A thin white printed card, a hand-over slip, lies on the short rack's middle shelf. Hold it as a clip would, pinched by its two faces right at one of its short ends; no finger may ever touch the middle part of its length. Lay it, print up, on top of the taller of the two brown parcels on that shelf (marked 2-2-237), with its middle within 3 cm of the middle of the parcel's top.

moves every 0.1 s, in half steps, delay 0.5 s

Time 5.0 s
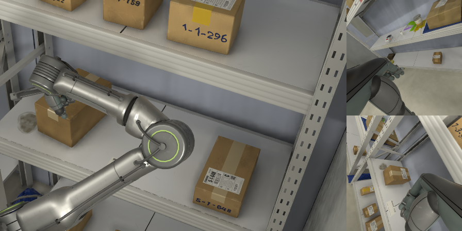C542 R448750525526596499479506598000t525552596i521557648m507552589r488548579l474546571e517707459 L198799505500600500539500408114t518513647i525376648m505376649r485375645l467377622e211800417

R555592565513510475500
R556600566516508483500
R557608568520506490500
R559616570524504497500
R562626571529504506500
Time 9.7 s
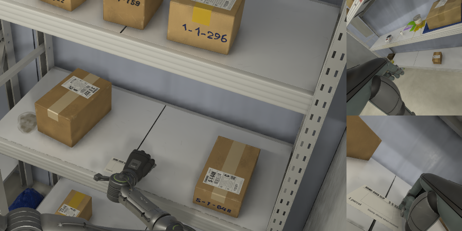C542 R501859575520585549532447579000t525552596i521557648m507552589r488548579l474546571e531809458 L198799506500600500539500408114t518513647i525376648m505376649r485375645l467377622e211800417

R476504434498508501500i500493498
R477504440500514500500i501492497
R481502451499516502500i501491497
R488494466i501492497
R493486477498506501500i501493498
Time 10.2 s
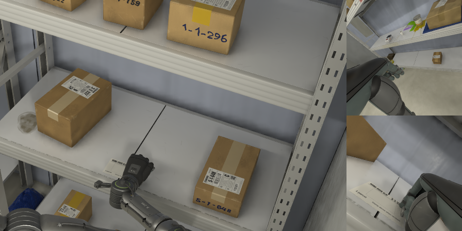C542 R499861571516584551525446581000t525552596i520563650m507552589r488548579l474546571e533806454 L198799506500600500539500408114t518513647i525376648m505376649r485375645l467377622e211800417

R496474472500496500500i501494498
R491462459504486499500i501494498
R484456436506476498500i500499500
R477456419506468498500i500503501
R475462413506466498500
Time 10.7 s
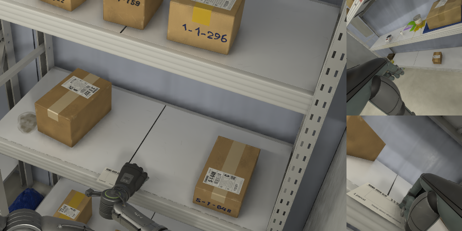C542 R495860561519584550531446579000t525552596i520560649m507552589r488548579l474546571e533810449 L198799506500600500539500408114t518513647i525376648m505376649r485375645l467377622e211800417

R476468422504468499500
R483480445502478499500
hold
R496496489
hold
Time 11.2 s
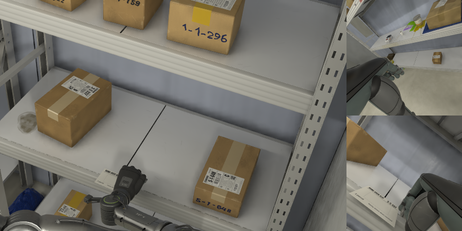C542 R493854552515583554522444580000t525552596i521554647m507552589r488548579l474546571e538792447 L198799506500600500539500408114t518513647i525376648m505376649r485375645l467377622e211800417

hold
hold
Rt500501502i499505502
Rt499499518i498517504
Rt496481543i496540505
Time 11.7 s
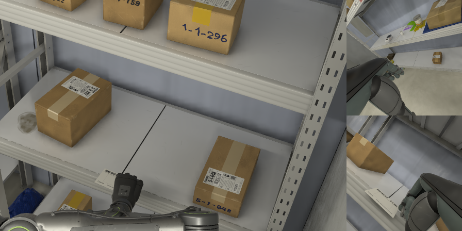C542 R489850542507582557510443581000t525552596i521555647m507552589r488548579l474546571e541773447 L198799506500600500539500408114t518513647i525376648m505376649r485375645l467377622e211800417

Rt494448549i498551502l501500500
Rt495443531i499545497
Rt497458507
Rt499480497i500515496
hold
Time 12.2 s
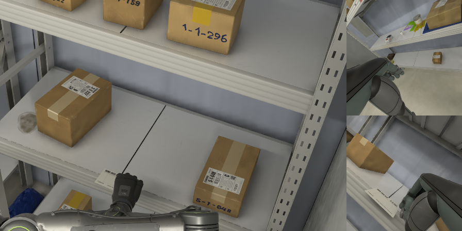C542 R490850542507582557510443581000t525552608i520566651m507552589r488548579l474546571e541773447 L198799506500600500539500408114t518513647i525376648m505376649r485375645l467377622e211800417

hold
Rt500498500
hold
hold
R501504496510500499500t500508501i500492501
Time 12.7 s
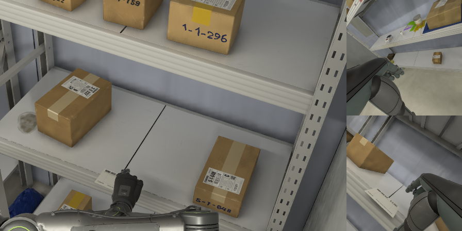C542 R490850542507582557510443581079t518490647i518622648m507552589r488548579l474546571e541773447 L198799506500600500539500408114t518513647i525376648m505376649r485375645l467377622e211800417

R500510494518500499500t500512501i500488501
R499516490529500497500t500513501i500487501
R498520488532498496500t500511500i500490500
R498522486538498495500t500511500i500490500 L501498498
R498526486541500496500t500511500i500490500
R498528486542500495500t500511500i500489500
R498530486542500495500t500511500i500489500
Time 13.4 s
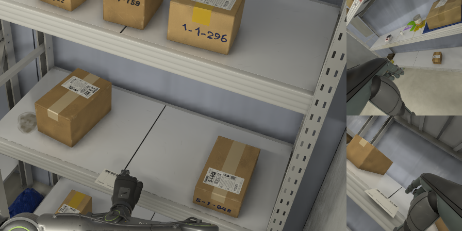C542 R490850542508579561510438578068t518497648i518613649m507552589r488548579l474546571e541779442 L198799506500600500539500408114t518513647i525376648m505376649r485375645l467377622e211800417

R498530486542500495500t500510500i500489500
R498530488542498495500t500509500i500490500
R498532488541498496500t500509500i500490500
R497530490541498496500t500508500i500496500
R497528497536498495500t500503500i500496500
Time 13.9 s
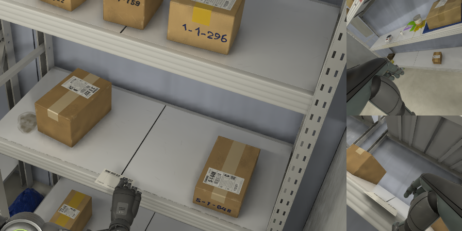C542 R489854540510559580507419558042t518514648i518597649m507552589r488548579l474546571e532810420 L198799506500600500539500408114t518513647i525376648m505376649r485375645l467377622e211800417

R498522507530498497500i500499500
R500516519520498498500t500510498i501488498m500500498r500500498l501501498
R503510530512500498500t500502500i500498500m500501500r499500500l501500500
R505506536t499504500i499497500m500500501r500500501
R507502536t500502501i499499501r500500501l500500501
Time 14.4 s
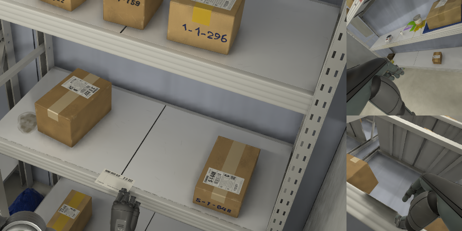C542 R489859539512533594504405532022t518528648i518584649m507551588r488548579l474546571e516833409 L198799506500600500539500408114t518513647i525376648m505376649r485375645l467377622e211800417

R505500530
R505500524t500504500i500495500
Rt500505500i500495500
R502498506t500505500i501495500
Rt500505500i501495500
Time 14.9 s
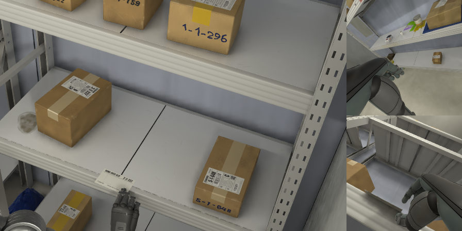C542 R489862544511520597502402520015t518533648i518579649m507552588r488548579l475546571e509843414 L198799506500600500539500408114t518513647i525376648m505376649r485375645l467377622e211800417

Rt500505500i501495500
Rt500505500i500495500
Rt500505500i500495500
Rt499505500i500494500
Rt500505500i501495500
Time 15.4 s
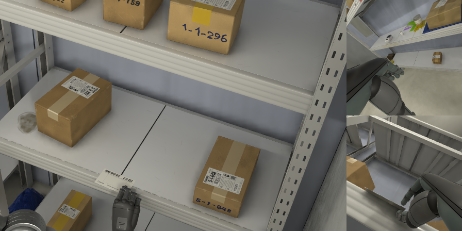C542 R490862548512521597502402521004t518540648i519571649m507551589r488548579l475546571e510844418 L198799506500600500539500408114t518513647i525376648m505376649r485375645l467377622e211800417

Rt500507498i501492498m500500499
Rt502521492i504479491m500500497r500500497l500501497
R501500498t504533484i507467482m500500496r500500496l501500497
Rt505537481i508464479m500500496l501501497
R502502499i507464479m500500496r500500497l501501497
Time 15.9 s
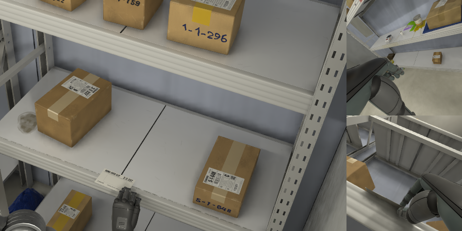C542 R490862548512521597502402521000t518547648i519564650m507551589r488548579l475546571e510844418 L198799506500600500539500408114t518513647i525376648m505376649r485375645l467377622e211800417

Ri508464480m500500496r500500497l501501497
Rm500500496r500500497l500501497
Rm500500496r500501497l500500497
hold
R501494498m500500497r500501497l500501497
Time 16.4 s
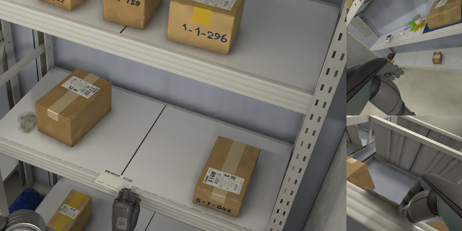C542 R490862548512521597502402520000t518550648i520561649m507552584r488548575l475547568e510844418 L198799506500600500539500408114t518513647i525376648m505376649r485375645l467377622e211800417

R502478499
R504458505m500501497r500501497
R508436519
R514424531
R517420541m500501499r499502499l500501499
